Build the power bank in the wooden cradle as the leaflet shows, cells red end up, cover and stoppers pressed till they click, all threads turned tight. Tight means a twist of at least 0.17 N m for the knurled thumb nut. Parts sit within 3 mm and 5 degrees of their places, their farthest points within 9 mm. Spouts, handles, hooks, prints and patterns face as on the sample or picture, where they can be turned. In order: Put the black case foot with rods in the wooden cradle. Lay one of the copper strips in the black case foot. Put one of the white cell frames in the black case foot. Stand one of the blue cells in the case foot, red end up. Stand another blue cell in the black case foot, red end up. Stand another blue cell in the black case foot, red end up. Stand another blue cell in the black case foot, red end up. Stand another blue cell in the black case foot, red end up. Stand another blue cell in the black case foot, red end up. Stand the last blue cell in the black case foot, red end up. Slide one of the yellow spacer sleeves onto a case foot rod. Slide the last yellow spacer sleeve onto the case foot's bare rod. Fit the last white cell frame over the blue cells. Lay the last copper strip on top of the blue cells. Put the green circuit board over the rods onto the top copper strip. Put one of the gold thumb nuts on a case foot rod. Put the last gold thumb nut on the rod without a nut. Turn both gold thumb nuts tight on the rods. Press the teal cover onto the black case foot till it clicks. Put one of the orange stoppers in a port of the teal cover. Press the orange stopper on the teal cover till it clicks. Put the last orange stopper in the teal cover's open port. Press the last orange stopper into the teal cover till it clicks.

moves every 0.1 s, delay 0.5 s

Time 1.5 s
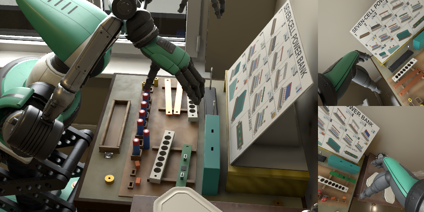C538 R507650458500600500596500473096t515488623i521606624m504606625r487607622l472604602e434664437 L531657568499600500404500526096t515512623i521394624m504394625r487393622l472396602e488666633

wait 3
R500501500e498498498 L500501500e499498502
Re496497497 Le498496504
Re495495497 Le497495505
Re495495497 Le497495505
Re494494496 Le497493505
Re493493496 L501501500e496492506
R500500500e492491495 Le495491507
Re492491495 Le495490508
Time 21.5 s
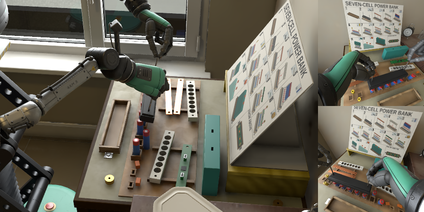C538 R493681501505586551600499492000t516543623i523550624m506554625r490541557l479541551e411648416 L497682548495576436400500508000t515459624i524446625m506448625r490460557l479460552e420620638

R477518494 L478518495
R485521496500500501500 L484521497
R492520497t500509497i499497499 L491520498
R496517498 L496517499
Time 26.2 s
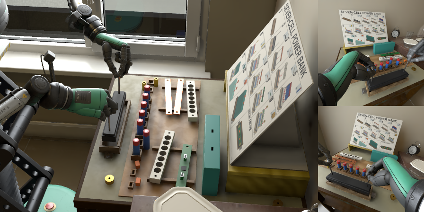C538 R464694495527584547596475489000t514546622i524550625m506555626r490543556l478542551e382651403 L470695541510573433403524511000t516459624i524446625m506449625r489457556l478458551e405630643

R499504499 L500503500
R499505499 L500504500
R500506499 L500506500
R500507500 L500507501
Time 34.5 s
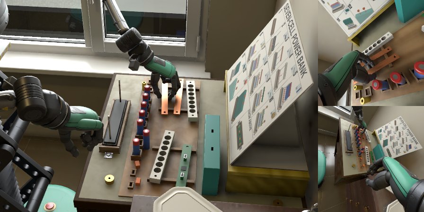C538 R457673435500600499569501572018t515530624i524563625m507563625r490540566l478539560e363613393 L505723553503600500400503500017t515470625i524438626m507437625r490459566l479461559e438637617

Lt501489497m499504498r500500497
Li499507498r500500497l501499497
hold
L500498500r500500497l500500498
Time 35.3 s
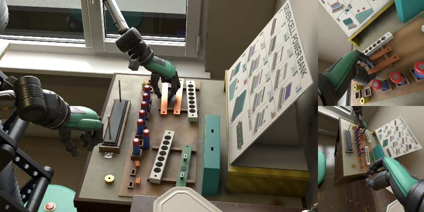C538 R457673435500600499569501572018t515530624i524563625m507563625r490540566l478539560e363613393 L505723553503600500400503500015t515469624i524439626m506438625r490459561l479460555e438637617

L487465489500501500500e500485505
L479469481500502500500e501487503
L470478473500503500500r500499499l500499499e504494496
L465484468500503500500e506500492
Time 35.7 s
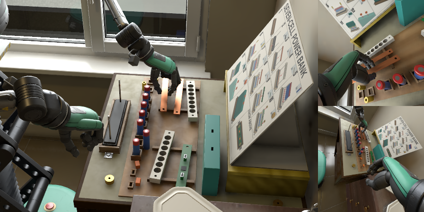C538 R457673435500600499569501572018t515530624i524563625m507563625r490540566l478539560e363613393 L505718553503600500400503500015t515469624i524439626m506438625r490459559l479460553e437635619

L463487466500503500500e509501487
L463488466500503500500
L463488466500503500500
L463488466500503501500
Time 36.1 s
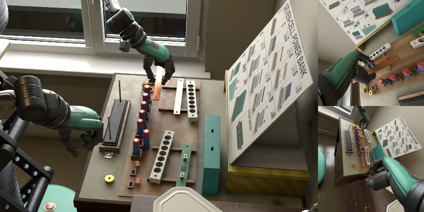C538 R457673435500600499569501572018t515530624i524563625m507563625r490540566l478539560e363613393 L499704547504600500400504502015t514469624i524439626m506438625r490459557l478459551e437629621

L465489468
L469491472500502500500e512502477
L479497481500502500500
L488503489
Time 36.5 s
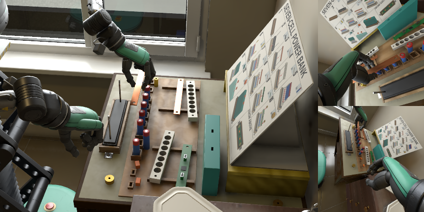C538 R457673435500600499569501572018t515530624i524563625m507563625r490540566l478539560e363613393 L483699533504600500400504507015t514469624i524439626m506438625r490458556l478458551e440630617

L495505496
hold
hold
hold
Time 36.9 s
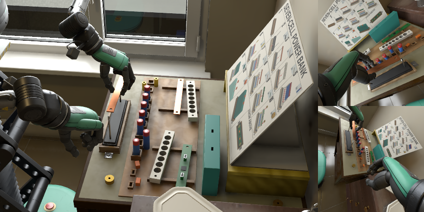C538 R457673435500600499569501572018t515530624i524563625m507563625r490540566l478539560e363613393 L470695520504600499401504510015t514469624i524439626m506438625r490458556l478458551e445632608

L500500500499499500500
L501500500499497499500
L501500500498496498500
L501500500498496498500
L500500501499497499500
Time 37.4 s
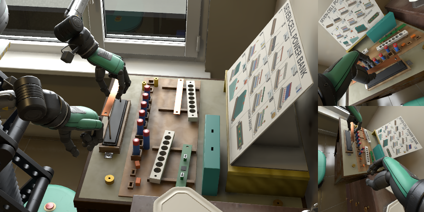C538 R457673435500600499569501572018t515530624i524563625m507563625r490540566l478539560e363613393 L468696518504600499401504510015t514469624i524439626m506438625r490458556l478458551e446633605

hold
L500499500
Lt503490497i498508497m500505498r500499500
L500500500
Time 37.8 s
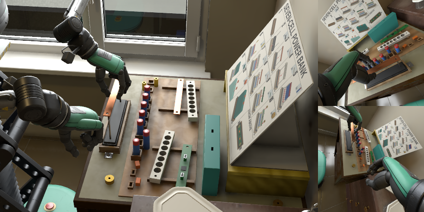C538 R457673435500600499569501572018t515530624i524563625m507563625r490540566l478539560e363613393 L468696518505600498400506506015t514469624i524439626m506438625r490458556l478458551e446634605

L500502500
L500504500499500500500
L500504500
L500503500
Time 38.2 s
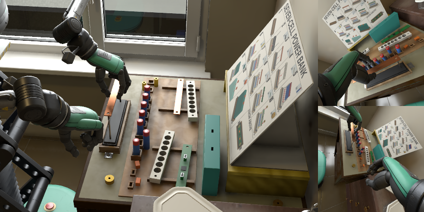C538 R457673435500600499569501572018t515530624i524563625m507563625r490540566l478539560e363613393 L468696518506600497400506504015t514469624i524439626m506438625r490458556l478458551e446634604

L500503500
L500504500
hold
Lt499495499i500502500m500501500
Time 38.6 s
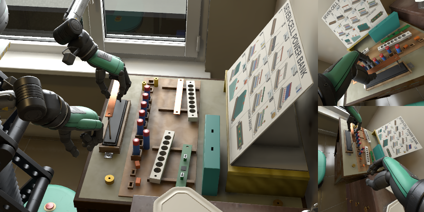C538 R457673435500600499569501572018t515530624i524563625m507563625r490540566l478539560e363613393 L468698518506600497400506504015t515470624i524440626m506439625r490457556l478458551e446635605

hold
hold
L499492500t500497500i500503499m500501500
L499485500m500502499
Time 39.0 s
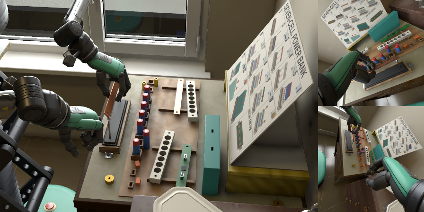C538 R457673435500600499569501572018t515530624i524563625m507563625r490540566l478539560e363613393 L468699518506600496400506504003t517462622i523445624m506442623r490457556l478458551e446636605

L500483500t500498500m500502500
L500487501t499505503i501498502m500499502r500503510l501503509
L500493501t499502502i501500502m500501502
Lt499500502i500502501m500502501
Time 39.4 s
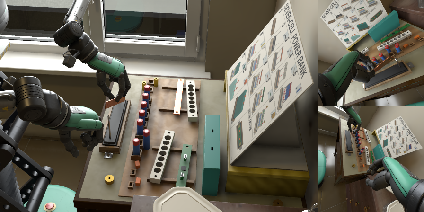C538 R457673435500600499569501572018t515530624i524563625m507563625r490540566l478539560e363613393 L468699518506600496400506504001t516460622i523446624m506442624r490457556l478458551e446636605

Lt500496500i500504500m500505500
Lt500496500m500505500
Lt500499500i500501500m501500500
Lt501494498i499503499m500501499r500500499l500499499
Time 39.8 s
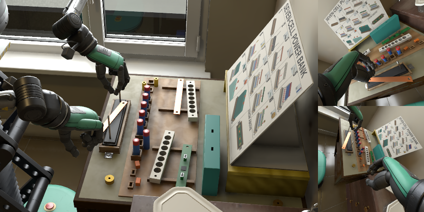C538 R457673435500600499569501572018t515530624i524563625m507563625r490540566l478539560e363613393 L468693518506600496400506504001t515461624i524446625m506443625r490459561l479461555e446634605

Lt501489497i498506498m500503498r500500497l500500498
Lt501489496m499505498l501500497
Lt500496499i499503499m500501500r500500497l501499497
Lt501497499r500500497l501499497
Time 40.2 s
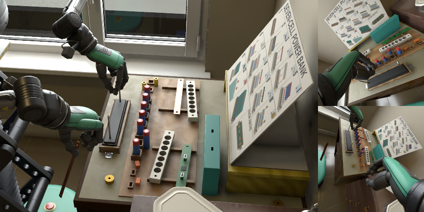C538 R457673435500600499569501572018t515530624i524563625m507563625r490540566l478539560e363613393 L468693518506600496400506504000t515459625i524448626m506447625r490460566l479461559e446633605

hold
Lm500501499r500499498l500499499
hold
hold
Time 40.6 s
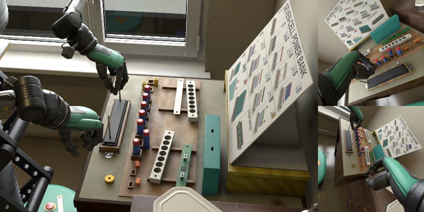C538 R457673435500600499569501572018t515530624i524563625m507563625r490540566l478539560e363613393 L468693518506600496400506504000t515456624i524449626m506448625r490460563l479461557e446633605

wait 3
L500489505501501501500t501498499i500501499m500499500
L501477511501502502500t500515503i502485503m500484504r500500502l500500501
L501467517501503503500t500541502i504462503m501461504r500501504l501502503
L501463523502504503500t500553499i502453500m500452500r500501505l500502503
L500467532502506503500t500542496i500460496m500463497l500501504e482476535
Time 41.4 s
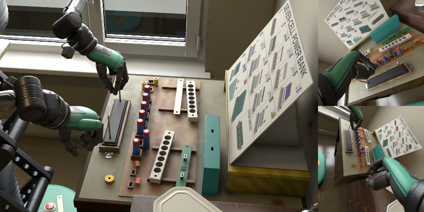C538 R457673435500600499569501572018t515530624i524563625m507563625r490540566l478539560e363613393 L468693518506600496400506504000t515457624i524449626m506447625r490459560l479459555e446633605

L499475539502508502500i497478495m499480496l500500502
L497485546502512501500
L495494548501516501500
L496498544500515501500
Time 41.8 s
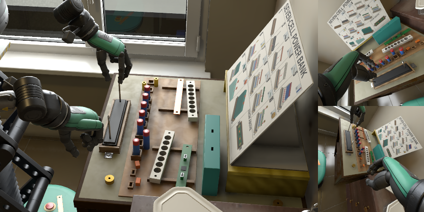C538 R457673435500600499569501572018t515530624i524563625m507563625r490540566l478539560e363613393 L469681525502600498400503508060t515490627i527416629m507413629r491460564l479461557e443627613

L496499538500511500500
L498500535500509500500
L498501534500509501500
L497500535500509501500
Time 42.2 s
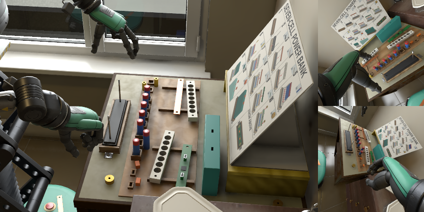C538 R457673435500600499569501572018t515530624i524563625m507563625r490540566l478539560e363613393 L467674540500600500402500522096t515512623i524395625m506394625r490460566l479461559e433621628

L496499535500509500500
L496499535500509499500
L497499534501510499500
L497500533501510500500
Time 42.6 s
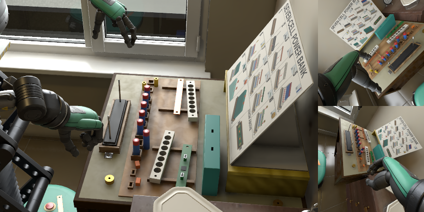C538 R457673435500600499569501572018t515530624i524563625m507563625r490540566l478539560e363613393 L466673557500600500408500538096t515512623i524394624m506394625r490460566l479461559e410618643

L497500531500509501500e471500501
L497500531500509500500e473500499
L497500531500510500500e476500499
L493504537501514500500
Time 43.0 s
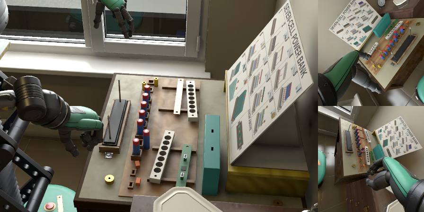C538 R457673435500600499569501572018t515530624i524563625m507563625r490540566l478539560e363613393 L464673571500600500413501550096t515512623i524394624m506394625r490460566l479461559e391615648

L490506543500517500500
L483512548500518500500
L479516547500517500500
L477519537501514500500
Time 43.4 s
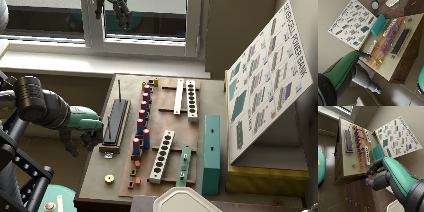C538 R457673435500600499569501572018t515530624i524563625m507563625r490540566l478539560e363613393 L462673585500600500421501561096t515512623i524394624m506394625r490460566l479461559e377614649

L479519526501511500500e486506496
L480519520501509501500
L480519519500508501500
L478520516500507500500
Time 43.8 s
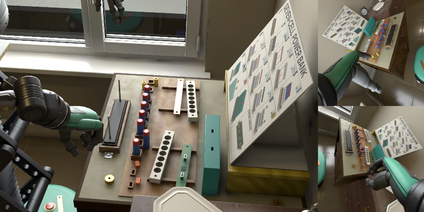C538 R457673435500600499569501572018t515530624i524563625m507563625r490540566l478539560e363614393 L457677603500600499437501578096t515512623i524394624m506394625r490460566l479461559e367614647

L477522513500507500500
L477523511501507500500
L477523510501508500500
L478524507500508500500
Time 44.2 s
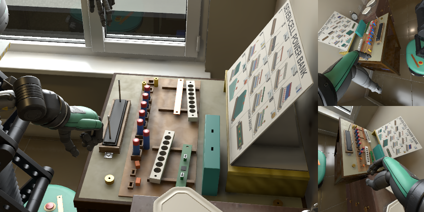C538 R457673435500600499569501572018t515530624i524563625m507563625r490540566l478539560e363614393 L448685614500600500450500587096t515512623i524394624m506394625r490460566l479461559e359615646

L479525504500508501500
L479525502500508501500
L480525501500508500500
L482525498500507500500
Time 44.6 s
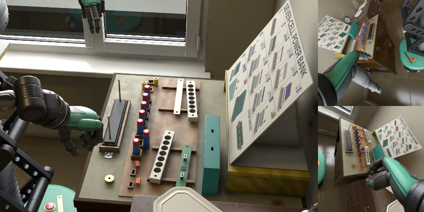C538 R457673435500600499569501572018t515530624i524563625m507563625r490540566l478539560e363614393 L436696620501600500461500592096t515512623i524394624m506394625r490460566l479461559e354615644

L484525495500506500500e503506501
L484526493500505500500e503506501
L485526492500504500500e503506501
L487525490500504500500
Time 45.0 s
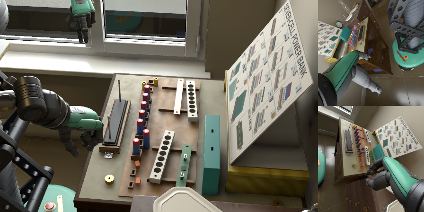C538 R457673435500600499569501572018t515530624i524563625m507563625r490540566l478539560e363614393 L427706621500600500472500596096t515512623i524394624m506394625r490460566l479461559e353616643

L490523487500504500500
L491523486500503500500
L491525484500503500500e523499507
L490532477500504500500e540496511
